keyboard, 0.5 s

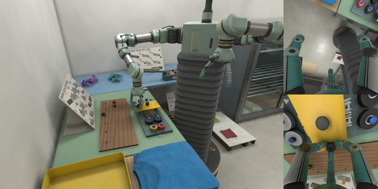R -47 588 982, 0 100 0, -48 0 -88, 25, tips 0 -21 147, 18 9 147, -16 10 147. L 365 313 750, 0 100 0, -91 0 41, 142, tips 0 82 147, 71 -41 147, -71 -41 147. Base. Camera 674, -2 46 89, 100 4 0

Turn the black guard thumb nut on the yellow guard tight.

R> f1 e56 x18 thumb 0 18 -8 index -19 -10 -12 middle 19 -11 -13
